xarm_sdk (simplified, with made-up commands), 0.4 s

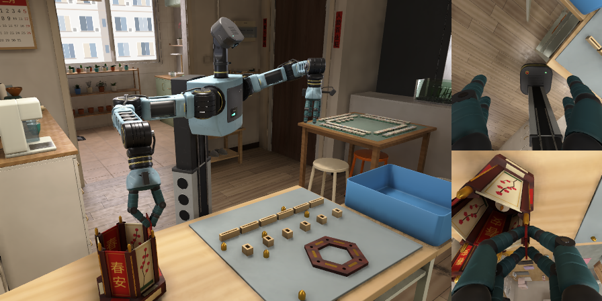R 149 -736 189, 27 -28 -92, 70 71 -2, 0, tips 18 -7 130, 19 6 131, -19 6 131, -19 -7 131. L 430 129 291, 0 0 -100, 0 -100 0, 112, tips 19 66 131, 19 -66 131, -19 -66 131, -19 66 131. Base. Camera 606 -1351 620, -35 88 -32, 93 37 -1
right.set_servo_cartesian([148.6, -735.8, 189.3, -179.0, 23.0, 135.9])
right.set_gripper_position(0)
right.move_thumb(18.2, -7.2, 130.0)
right.move_index(18.6, 6.3, 130.7)
right.move_middle(-18.6, 6.1, 131.5)
right.move_ring(-18.6, -7.2, 131.3)
left.set_servo_cartesian([429.8, 129.1, 290.9, -179.9, 0.1, 0.1])
left.set_gripper_position(850)
left.move_thumb(18.6, 66.1, 131.0)
left.move_index(18.6, -66.1, 131.0)
left.move_middle(-18.6, -66.1, 131.0)
left.move_ring(-18.6, 66.1, 131.0)
base.move(0.0, 0.0, 0.0)

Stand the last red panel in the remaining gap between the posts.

right.set_servo_cartesian([148.1, -735.7, 154.2, -179.0, 22.9, 135.9])
right.move_thumb(18.2, 2.6, 125.4)
right.move_index(18.6, -11.6, 121.6)
right.move_middle(-18.6, -14.8, 120.3)
right.move_ring(-18.6, 12.7, 120.5)
left.set_servo_cartesian([429.7, 129.4, 290.9, -180.0, 0.1, 0.1])
